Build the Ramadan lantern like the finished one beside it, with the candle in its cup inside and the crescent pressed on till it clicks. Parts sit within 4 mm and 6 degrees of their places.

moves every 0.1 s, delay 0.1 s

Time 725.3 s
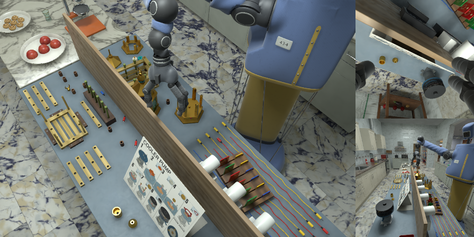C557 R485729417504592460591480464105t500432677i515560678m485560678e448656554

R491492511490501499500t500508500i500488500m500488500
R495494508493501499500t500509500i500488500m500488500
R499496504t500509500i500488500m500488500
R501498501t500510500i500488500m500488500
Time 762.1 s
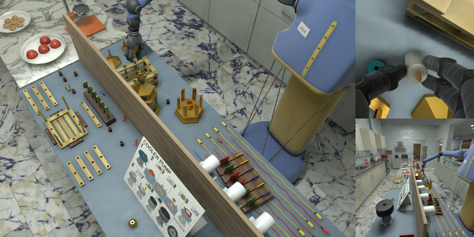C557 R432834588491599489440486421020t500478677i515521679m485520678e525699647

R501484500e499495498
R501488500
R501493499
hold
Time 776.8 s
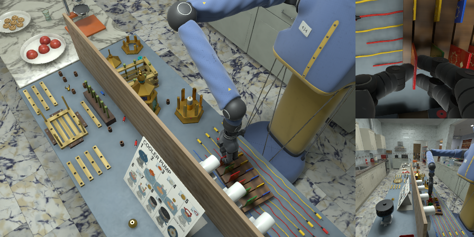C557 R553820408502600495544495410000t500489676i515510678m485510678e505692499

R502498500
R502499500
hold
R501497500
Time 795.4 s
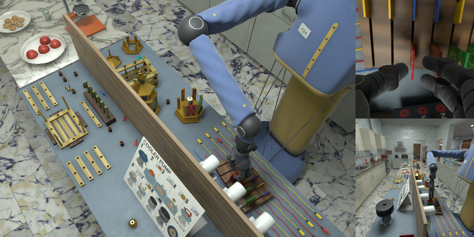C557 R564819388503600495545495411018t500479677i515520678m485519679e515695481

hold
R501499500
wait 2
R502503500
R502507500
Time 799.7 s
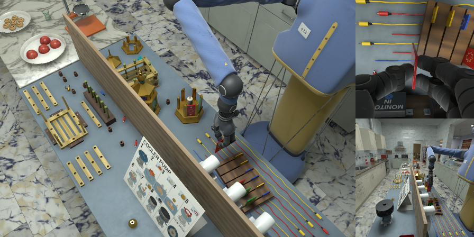C557 R544798423503600494560494420000t500489676i515510678m485510678e498676523

R472480549501489500500e490486558
R472480549501488500500e492487560
R473480550501488500500e495487560
R473480550501489500500e498488560
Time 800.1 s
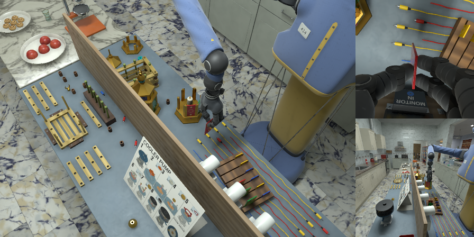C557 R533791442504600495572494431000t500489676i515510678m485510678e496671542

R473481549501489500500e501489559
R473482549501489500500e504490558
R472483550501489500500e506494559
R472487551501490500500e507500559
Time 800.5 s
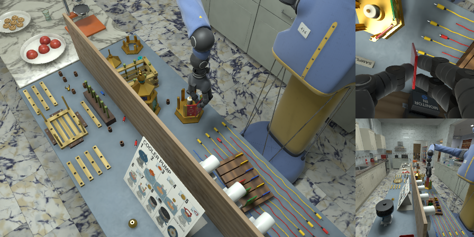C557 R521783465504600495582494444000t500489676i515510678m485510678e497666569

R471491551501491500500e509502557
R471496551501493500500e511504555
R472500549501494501500e512506552
R478510540501496501500e509511539
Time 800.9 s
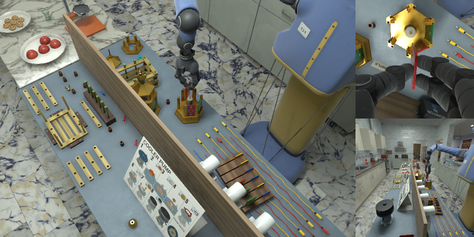C557 R507779490506600496590493456000t500489676i515510678m485510678e503666600

R486519527501498501500
R494521512
R499515502
R502507499
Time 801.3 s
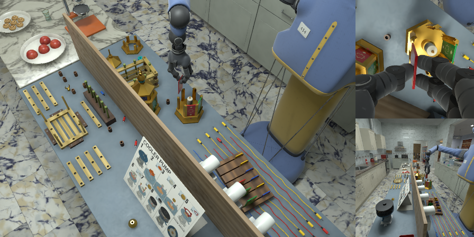C557 R502787501505600497591494459000t500489676i515510678m485510678e503672605

R502501500500500500500
hold
hold
hold
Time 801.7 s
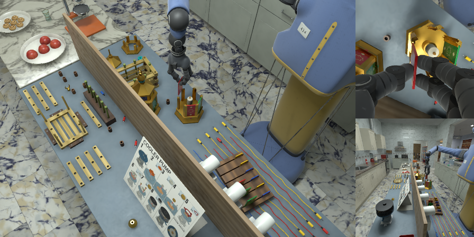C557 R502789501505600497591494459000t500489676i515510678m485510678e504672606

hold
R502498498
R503498498
hold
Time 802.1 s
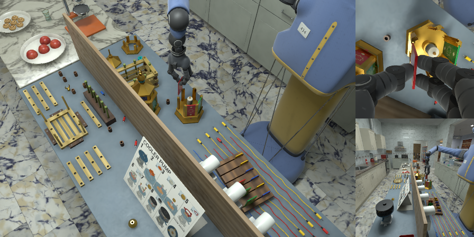C557 R502788500505600497591494459000t500489676i515510678m485510678e503672605

hold
hold
R501500499
R501503499
R501504500
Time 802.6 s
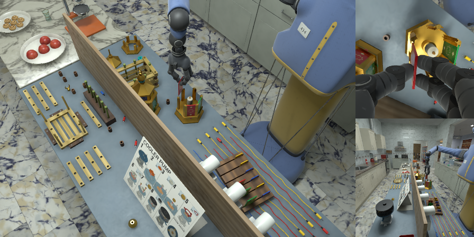C557 R502789500505600497591494459000t500489676i515510678m485510678e503672605

R502504500
R502504500
R502504499
R502502499
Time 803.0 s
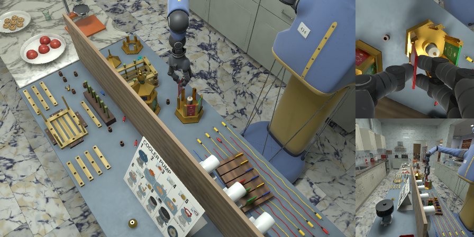C557 R502791500505600497591494459000t500489676i515510678m485510678e503673605

hold
hold
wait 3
R502499501
hold
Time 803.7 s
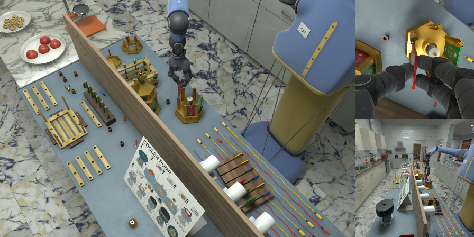C557 R502792500505600497591494459000t500489676i515510678m485510678e503674605

hold
hold
R501503499
R501510499
R501518500e498507500
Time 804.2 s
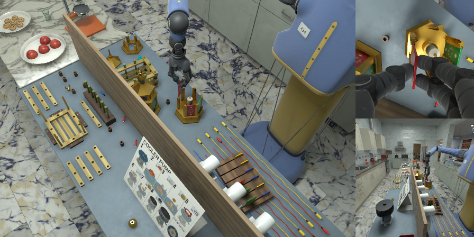C557 R502793500505600497591494459000t500489676i515510678m485510678e503674605

R501523500
R502527500
R502528500
R502526500
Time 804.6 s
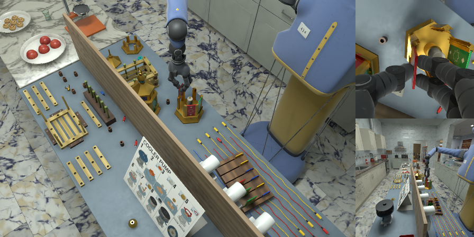C557 R502805500506600497591494459000t500489676i515510678m485510678e501680602

R502524500t500508497i500493498m500493497
R502518501t500503499i500498499m500497499e498510499
R501511500499500500500t500499500i500501500m500501500e500505501
R501505500t500498500i500502500m500502500
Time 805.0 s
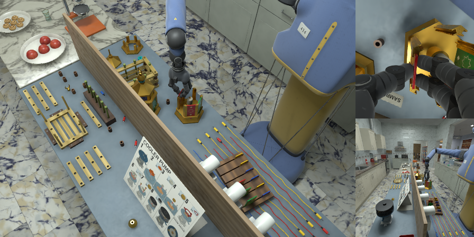C557 R502814500506600497591494459000t500488676i515511678m485510678e500684601

Rt500497500i500503500m500503500
Rt500496500i500504500m500504500
Rt500496500i500505500m500505500
Rt500497500i500503500m500504500
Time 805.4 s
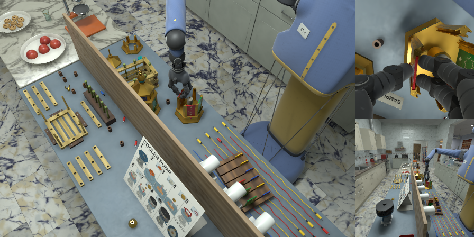C557 R502815500506600496591493459007t500485677i515514678m485513678e500685601

R502497500t500498500m500503500
R502491500
R502484499t500497500i500502500m500503500
R503476496
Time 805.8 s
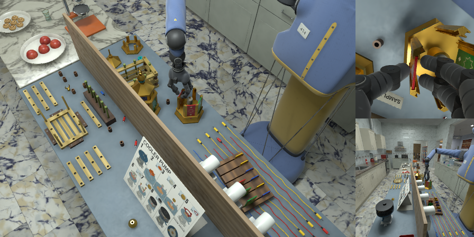C557 R502813500506600496591493459013t500481677i515517678m485517678e500683602

R506472491i500502500
R515476476501502500500
R523482460501504500500e490490463
R529488449500506500500e489491450
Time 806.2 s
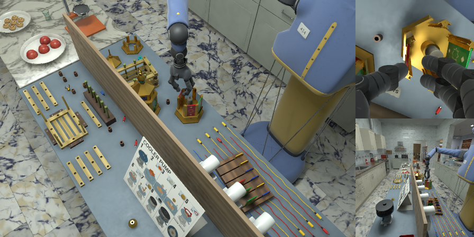C557 R506803493505600496590494458018t500479677i515519678m485519678e498678593

R531493446500507500500e490495447
R532498447500508500500e492502444
R532500448500509500500e494504444
R532502448500510500500e496505443
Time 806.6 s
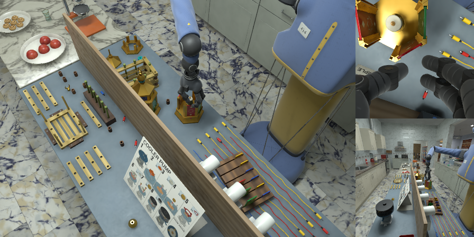C557 R517801473505600497586494449018t500479677i515519678m485519678e495677574

R531503448500511500500e498508444
R532504447499511500500e501510444
R532505447499511500500e504510443
R532504448500511500500e506511444
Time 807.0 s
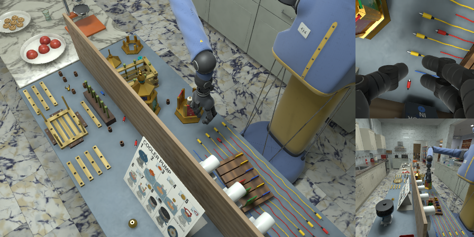C557 R529803450504600496577494436018t500479677i515519678m485519678e494679548

R531504448500511500500e509513444
R531504447499511500500e512511445
R532504447499510500500e515511445
R532504448499510500500e517511447
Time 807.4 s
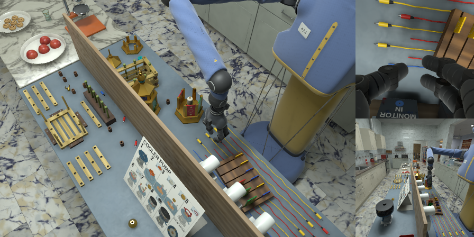C557 R542806426504600496565494424018t500479677i515519678m485519678e498683521

R532504447499510500500
R531503447499509501500
R531505448500508501500
R531505448500507500500e527510450
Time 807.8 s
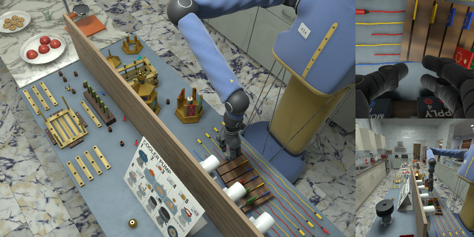C557 R555808403503600495553495415018t500479677i515519678m485519678e506687497

R531507449499506500500e529510452
R526513458499504501500
R519519470
R510520485
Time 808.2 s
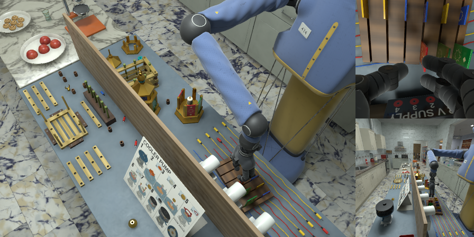C557 R568813380502600496545495411018t500479677i515519678m485520678e520694473

R503516496
R499508501
R500502502
hold
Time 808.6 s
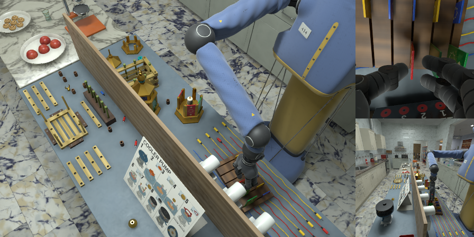C557 R569819378502600495545495411018t500479677i515519678m485520678e521697472

hold
hold
hold
R501500500
R500500500
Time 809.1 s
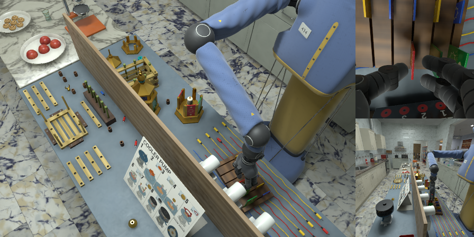C557 R569819378502600495545495411018t500479677i515519678m485520678e521697472

hold
hold
hold
R502503500500501500500
R501507500
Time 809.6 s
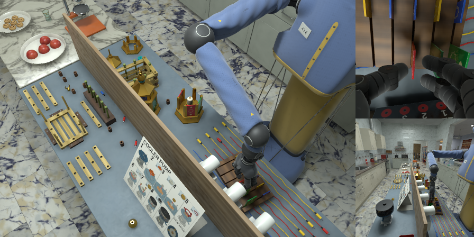C557 R568819378502600495545495411018t500479677i515519678m485520678e520698472

R501511500
R501512500
R501510500
R501507500
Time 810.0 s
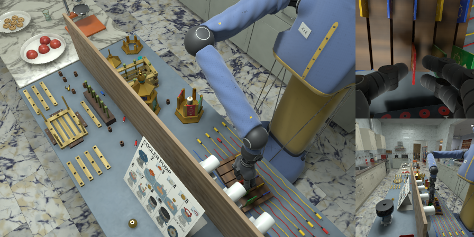C557 R568824378502600495544495410018t500479677i515519678m485520678e521701472

R502503500
hold
R501499500t500504500i500495500m500496500
Rt500505500m500495500
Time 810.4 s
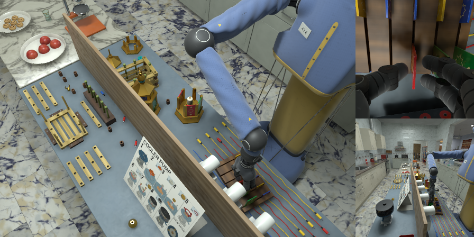C557 R569826378502600495544495410018t500479677i515519678m485519678e521702472

Rt500505500i500495500m500495500
Rt500505500i500494500m500495500
Rt500505500i500495500m500495500
Rt500505500i500494500m500495500
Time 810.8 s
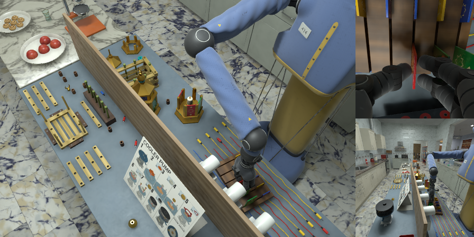C557 R568826378502600495544495410007t500485677i515514678m485514678e521703472

Rt500505500i500495500m500495500
Rt500502499i500498499m500498499
Rt500506496i500495497m500495497
Rt500511495i500492496m500492496
Rt500512495i500491496
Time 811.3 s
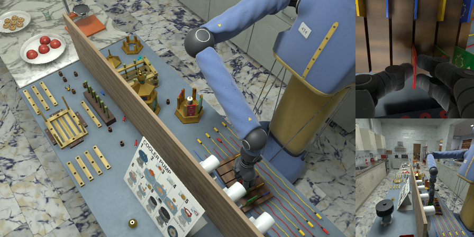C557 R568826378502600495544495410000t500488676i515510678m485510678e521703472

Rm500492497
R501498500
R501495500
R501492500e500494499
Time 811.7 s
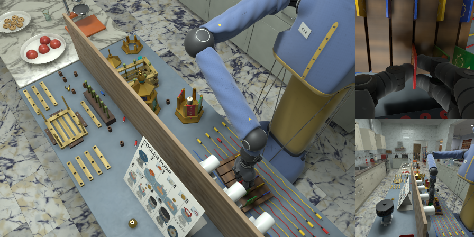C557 R568826378502600495544495410000t500489676i515510678m485510678e521702472

R502487500e500490499
R502483500
R501484499
R501490500
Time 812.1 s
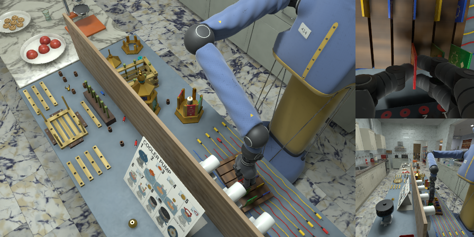C557 R568820378502600495544494410000t500489676i515510678m485510678e521698472

hold
hold
hold
R502499500
hold
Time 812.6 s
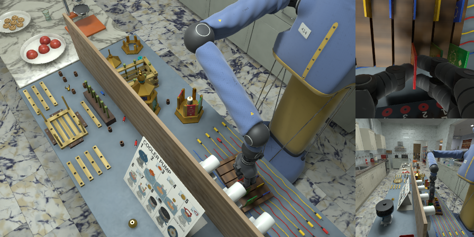C557 R568819378502600495544495410000t500489676i515510678m485510678e520697472

R502498500
R502499500
R502499500
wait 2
R501491501
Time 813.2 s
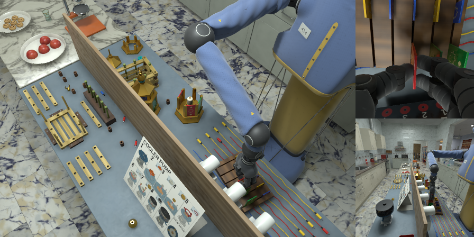C557 R569818378502600495544495410000t500489676i515510678m485510678e520697472

R500483504500499500500
R495476516500496500500
R490474531500493500500e481480528
R484476545500488500500e476478538
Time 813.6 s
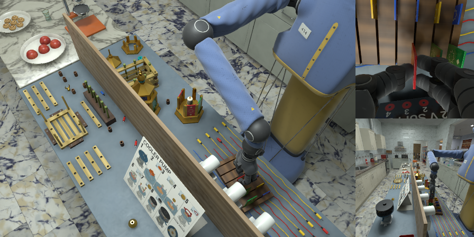C557 R568813381502600495546494412000t500489676i515510678m485510678e518693475

R481479554500484500500e472480548
R479481557501480499500e474480550
R480482557501477499500e477480551
R481482555501475500500e479480552
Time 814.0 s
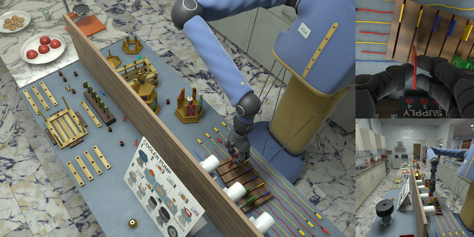C557 R559803406504600495568494427000t500489676i515510678m485510678e505681501

R481482555501473500500e483481551
R481483554501473500500e485481552
R482483553501473500500e488482551
R482483552501473500500e490482552
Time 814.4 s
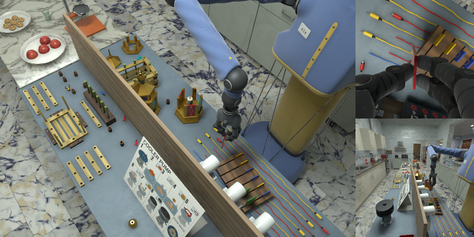C557 R551795430505600497591494459000t500489676i515510678m485510678e499672524

R482484552501473499500e493483553
R482483552501473500500
R482483552501473500500
R481483554501474500500
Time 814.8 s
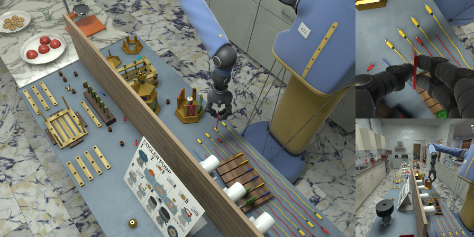C557 R544789450506600498600494493000t500489676i515510678m485510678e497666542

R480482555501474500500e502486560
R480483557501475500500e506487560
R481485557501477500500e507493564
R481490557501480500500e509498564
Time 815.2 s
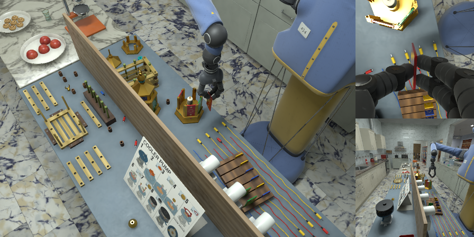C557 R535782477506600501593494535000t500489676i515510678m485510678e499660576

R480495556501484500500e511502563
R484507546501489500500
R489518533501493500500
R495521516
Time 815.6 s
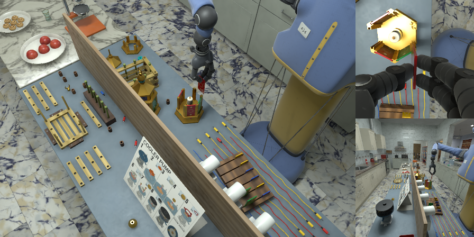C557 R528781497506600502584494553000t500489676i515510678m485510678e503661594

R499517504
R502509499501500501500
hold
R502498501
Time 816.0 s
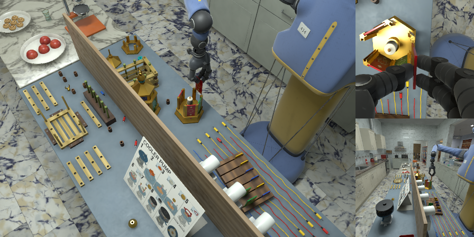C557 R526789502505600503583494556000t500489676i515510678m485510678e502666597

hold
hold
hold
R501499498
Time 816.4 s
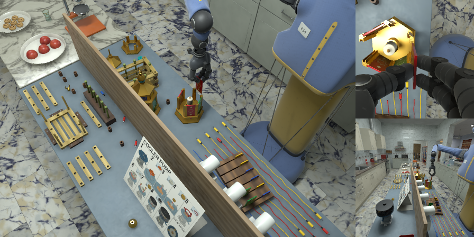C557 R526789502505600503583494555000t500489676i515510678m485510678e502666597

hold
R502498499
hold
hold
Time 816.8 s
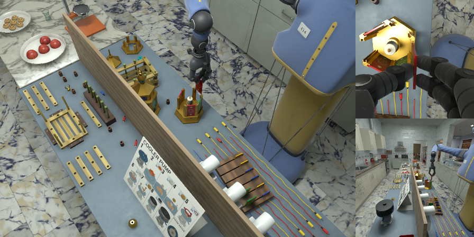C557 R526789502505600503583494555000t500489676i515510678m485510678e502666597

hold
R501500500
R502501500501500501500
R502502500
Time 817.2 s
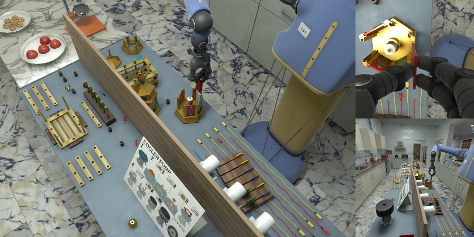C557 R526789502505600504583494555000t500489676i515510678m485510678e502666597

R502501499
R501501500
R501501500
R502502500
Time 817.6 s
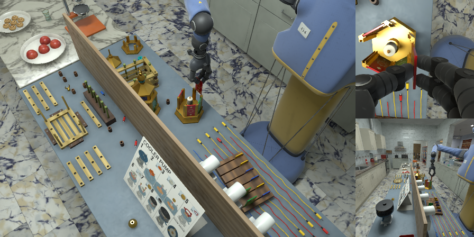C557 R526791502504600504583494555000t500489676i515510678m485510678e501667596

R502503499
R502503499
R502503500
R502502500
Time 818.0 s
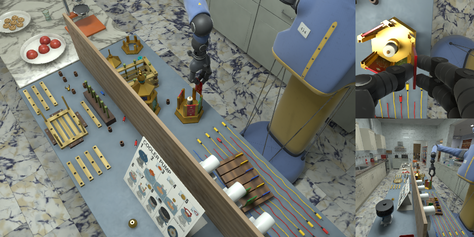C557 R526792502504600504583494555000t500489676i515510678m485511678e501668595

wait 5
R502498500
hold
hold
hold
R501504500e500502502
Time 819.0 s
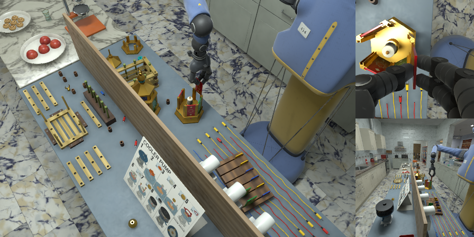C557 R526793502504600504583494555000t500489676i515510678m485511678e501668595

R501510500e499505500
R502518500
R502524500
R501527500
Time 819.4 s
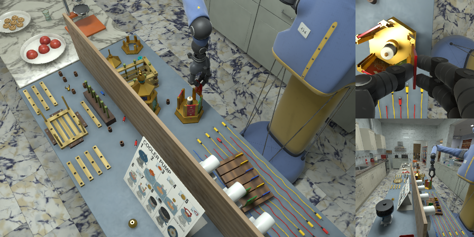C557 R526799502505600504583494555000t500489676i515510678m485510678e499672593

R501527500
R502527500e496517497
R502525500t500508496i500493497m500494497e497515496
R501518499t500503499i500498499m500498499
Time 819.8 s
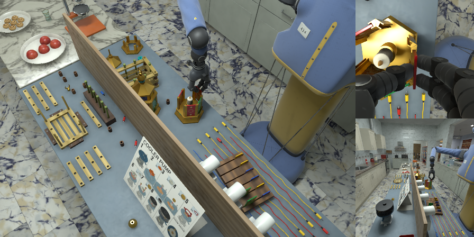C557 R526812502505600504583494555000t500489676i515510678m485510678e497679590

R501511500t500499500i500501500m500501500
R502504500t500498500i500502500m500502500
Rt500497500i500503500m500503500
Rt500496500i500504500m500504500
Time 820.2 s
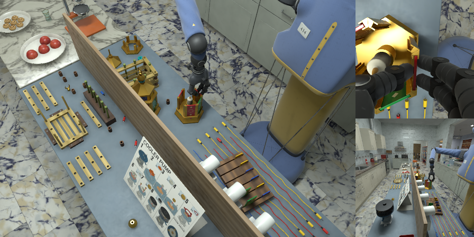C557 R526816502505600504583494555003t500486677i515512678m485512678e497681590

Rt500495500i500505500m500505500
Ri500504500
hold
R501491499
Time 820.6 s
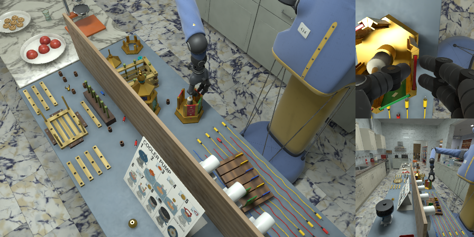C557 R526816502505600504583494555012t500482677i515516678m485517678e497681590

R501483499t500498500i500503500m500502500
R503476496500501500500
R506473489500503500500e501485497
R512478471500506500500t500499500e497486473
